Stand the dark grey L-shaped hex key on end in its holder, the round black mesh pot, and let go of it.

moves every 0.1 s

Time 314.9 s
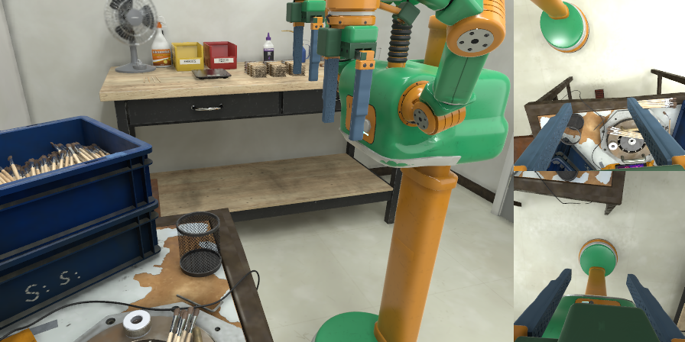C524 R525536459500600500473500596080e546498500 L532543391500600500527500404080e578505397

R501500502 L501500501
hold
L501499498500497501500
R501500501 L502499494501492503500
L503499488501487506500
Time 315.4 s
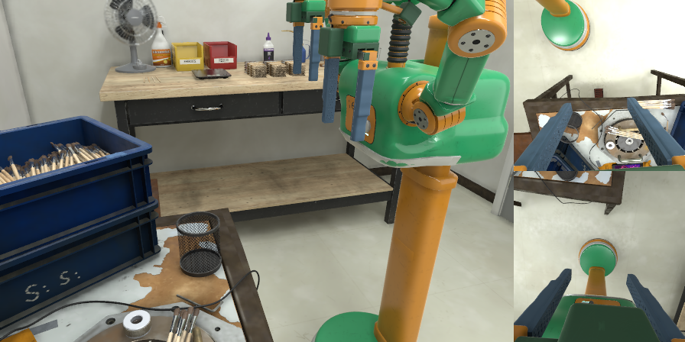C524 R525536459500600500473500596080e546498500 L532543390498600501532502405080e578506397

L505500482502483508500e515502494
L506501477504478509500e518503494
L507502473505473511500e521506492
L509504469507469512500e524510490
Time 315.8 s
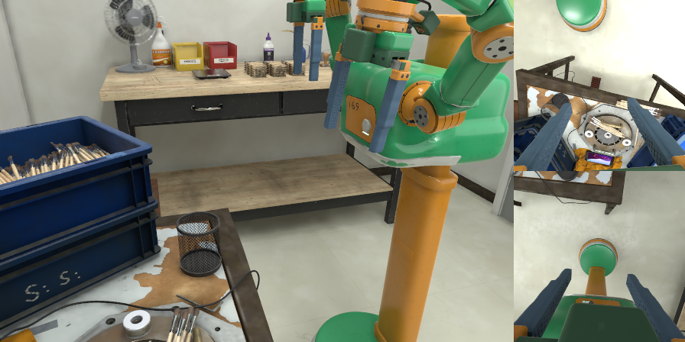C524 R525536459501600500473500596080e546498500 L534543380484599504558513419080e586508394

L510508466509467513500e526513489
L511513463512464513500e526517489
L510519463515462514500e526521488
L508526465519461513500e524526487
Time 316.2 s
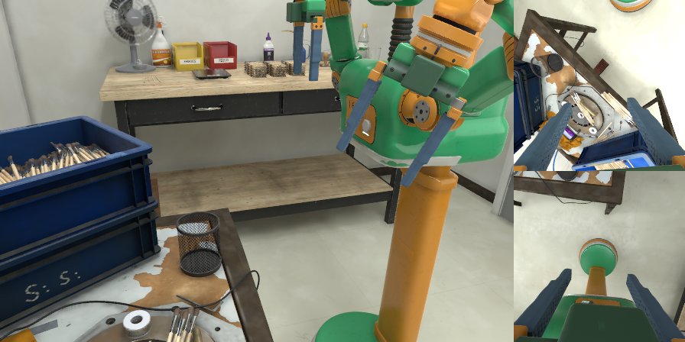C524 R525536459501600500473500596080e545498500 L538548365461592508584539461080e597515389

L504532468522462513500e521530487
L499539472524463511500
L492545479526464510500
L484548487528467508500e505537489
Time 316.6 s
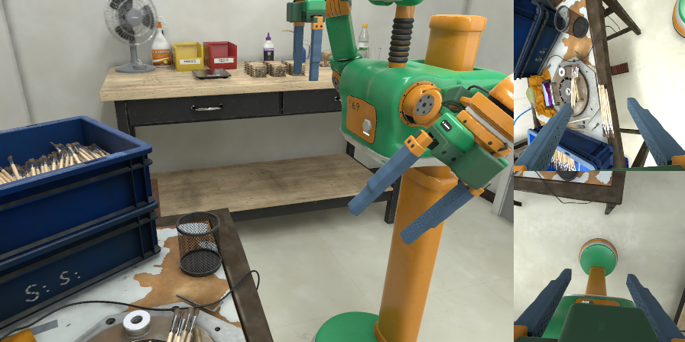C524 R525536459501600500473500596080e545498501 L538561353442581513582556516080e604529383

L474549497529470506500e498538489
L465549505529474504500e490536490
L458545514528478502500e483531490
L453541521526481501500
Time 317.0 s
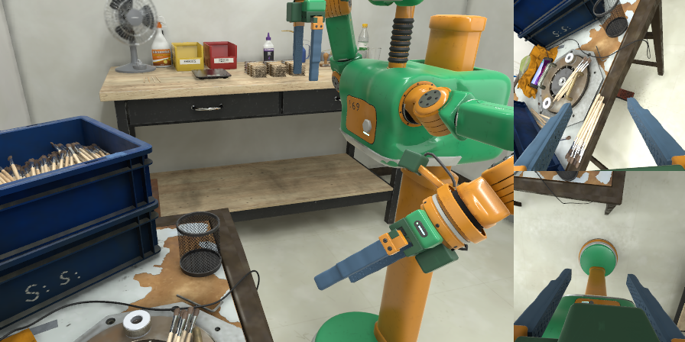C524 R525536459500600500473500596080e545498501 L524583353429567520558540571080e601543379

L450533527524483499500
L449527531521486498500e472521496
L450519532517488497500e470511498
L453512532513490497500e469501499
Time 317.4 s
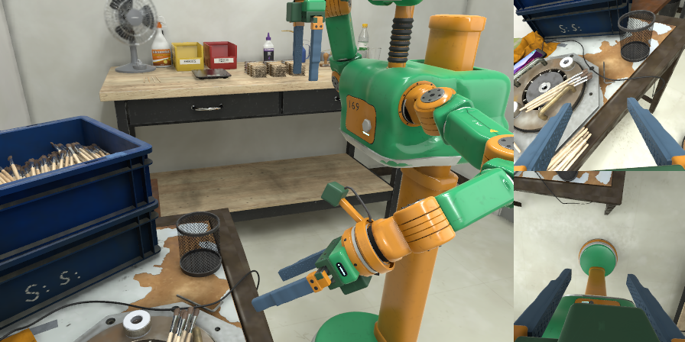C524 R525536459500600500473500596080e546498501 L502596364426562526542513590080e589552377

L458506530510491497500e470494500
L462502526507492497500e470491502
L467498521504492498500e475490503
L472495516502492499500e477490503
